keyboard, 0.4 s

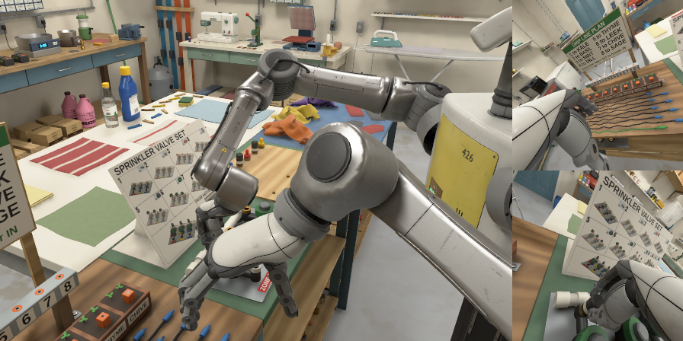R -112 640 842, 0 100 0, -59 0 81, 18, tips 16 33 134, 26 67 135, 7 67 135, -11 44 64. L -14 389 381, 0 100 0, 100 0 4, 104, tips 9 10 133, 25 -112 135, 7 -113 135, -11 -113 131. Base. Camera 1567, 0 46 89, 100 -1 0

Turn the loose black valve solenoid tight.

R> f1 e47 x15 ring 0 1 -2
